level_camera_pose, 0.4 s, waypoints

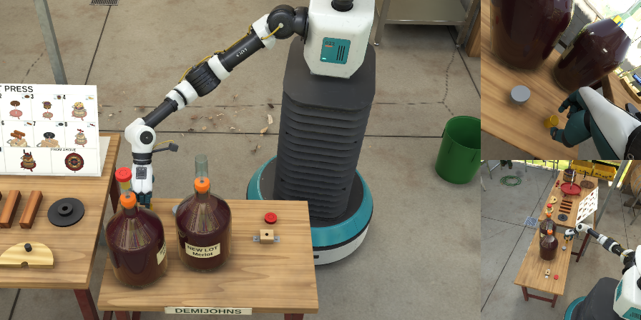R -273 1422 1189, 0 100 0, -2 0 -100, 20, tips 15 22 124, 15 71 126, 6 44 74, -10 40 66, -21 39 60. Base. Camera 1483, 2 72 70, 100 -2 0
R432855547500600500498500400020t500500500i500500500m500500500r500500500l500500500 B500500500

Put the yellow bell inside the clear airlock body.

R432860547500600500499500400012t500506500i500494500m500500501r500500501l501500500
